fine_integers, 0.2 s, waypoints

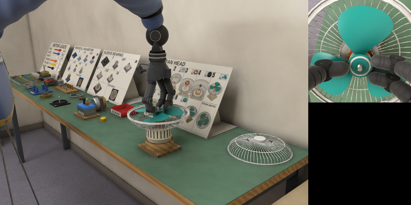R 668 -375 152, -2 0 -100, 81 59 -2, 31, tips 0 -28 159, 15 26 160, -15 25 161. Base. Camera 278 -1352 490, 34 90 -28, 93 -37 -4
66789,-37481,15157,-14161,-27836,213,3131,0,-2802,15879,1517,2617,16030,-1517,2540,16071,0,0,0

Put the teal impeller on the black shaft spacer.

66783,-37565,15197,-14165,-27837,210,3942,0,-3270,15887,1517,3122,16037,-1517,3022,16079,1,-1,-2
